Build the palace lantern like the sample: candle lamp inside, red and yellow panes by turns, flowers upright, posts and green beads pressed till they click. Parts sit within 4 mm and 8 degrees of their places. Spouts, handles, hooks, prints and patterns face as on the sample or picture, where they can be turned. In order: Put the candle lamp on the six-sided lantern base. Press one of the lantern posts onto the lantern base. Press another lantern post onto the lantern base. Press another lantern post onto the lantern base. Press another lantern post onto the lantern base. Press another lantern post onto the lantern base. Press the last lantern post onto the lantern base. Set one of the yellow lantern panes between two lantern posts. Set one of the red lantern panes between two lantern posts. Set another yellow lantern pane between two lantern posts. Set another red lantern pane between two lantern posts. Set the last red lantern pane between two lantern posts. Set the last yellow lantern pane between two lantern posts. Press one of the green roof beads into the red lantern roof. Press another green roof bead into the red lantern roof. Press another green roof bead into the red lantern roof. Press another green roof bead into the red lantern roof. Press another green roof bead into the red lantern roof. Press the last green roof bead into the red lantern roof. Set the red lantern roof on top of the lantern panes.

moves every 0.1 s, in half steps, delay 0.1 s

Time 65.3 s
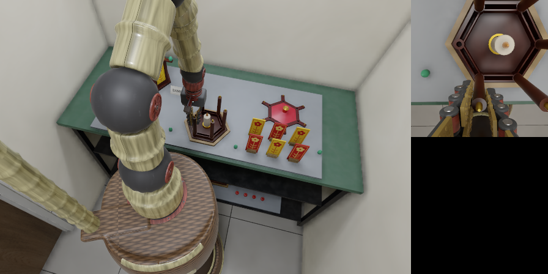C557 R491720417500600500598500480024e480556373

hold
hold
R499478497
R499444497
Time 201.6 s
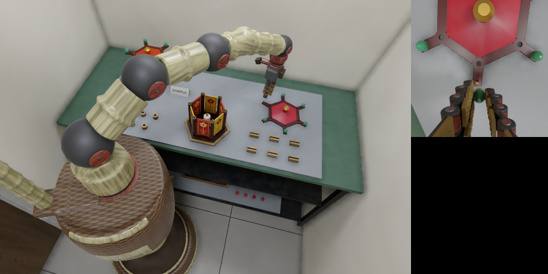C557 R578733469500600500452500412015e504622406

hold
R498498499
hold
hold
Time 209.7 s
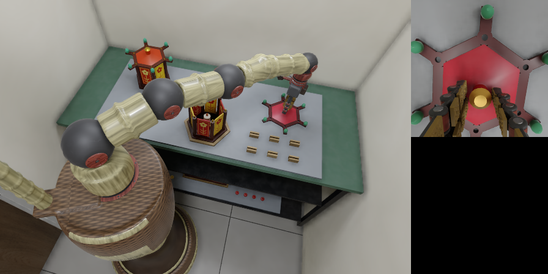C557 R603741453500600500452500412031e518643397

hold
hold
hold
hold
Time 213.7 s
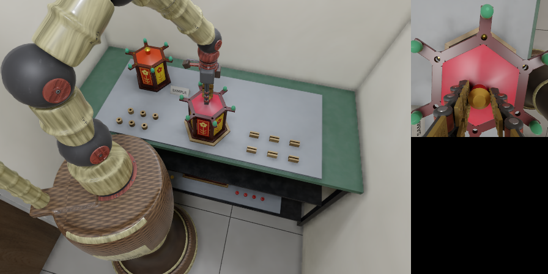C557 R505700432500600500489500401027e458555376

R497506497
R497508497
R495512496
R497508497
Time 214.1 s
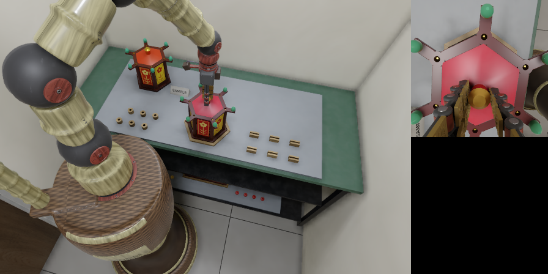C557 R505703431500600500489500401027e459557377

R495508496
R495508496
R497496497
hold
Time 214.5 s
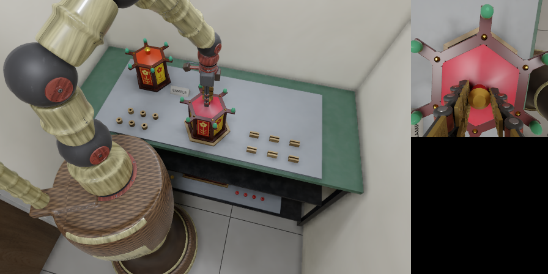C557 R505703431501600500489500401027e459557377

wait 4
R495496496500500500520
hold
hold
hold
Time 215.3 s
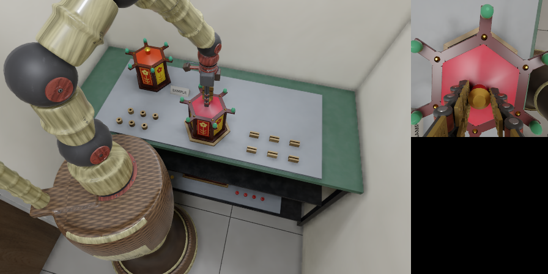C557 R505703431500600500489500401027e459557377

hold
hold
hold
hold
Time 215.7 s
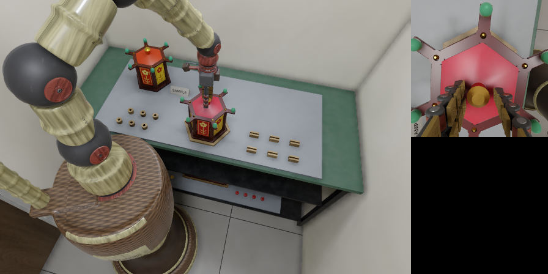C557 R504703431500600500489500401048e459557377

R501486498
R499460497
R495432496
R492412492
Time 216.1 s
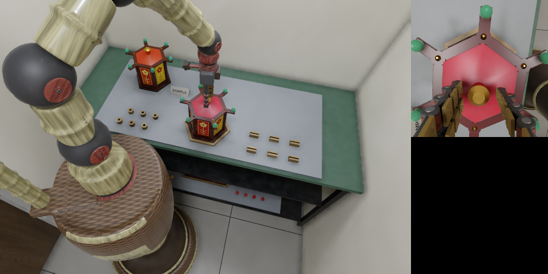C557 R504696431500600500489500401047e456553373

R490410487
R489422485
R489448485
R495476491
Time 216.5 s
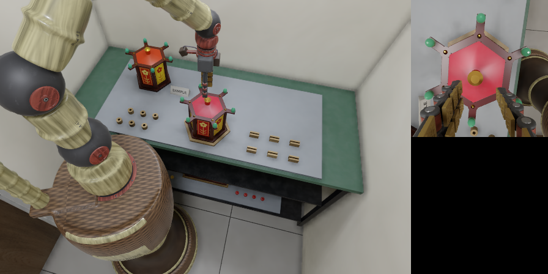C557 R502680429501600501489501401048e449546365

hold
hold
R499496497
hold
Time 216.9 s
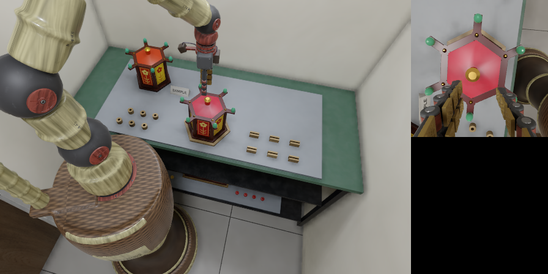C557 R502680429500600500489500401048e449546365

hold
hold
hold
hold
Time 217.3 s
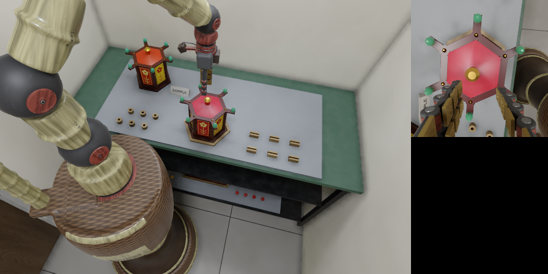C557 R502679428500600500489500401047e449546365

hold
R500496496
hold
R499496497
hold
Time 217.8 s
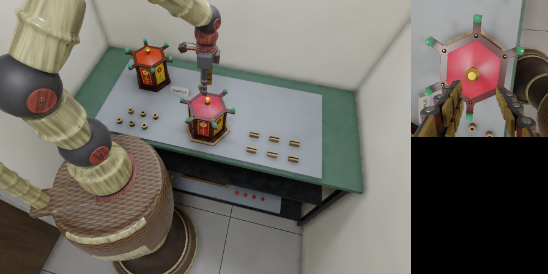C557 R502679428500600500489500401047e449546365

hold
hold
hold
hold
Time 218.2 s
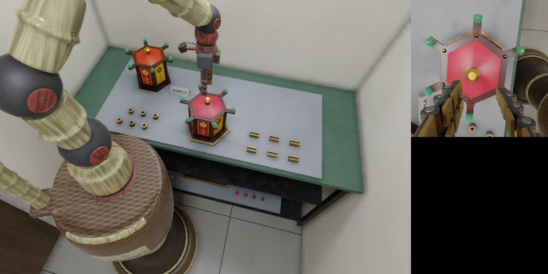C557 R502679428500600500489500401047e449546365

hold
hold
hold
hold
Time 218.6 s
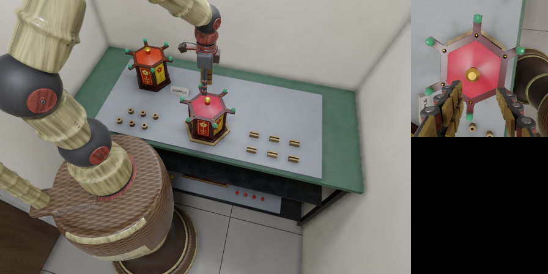C557 R502679428500600500489500401047e449546365

done
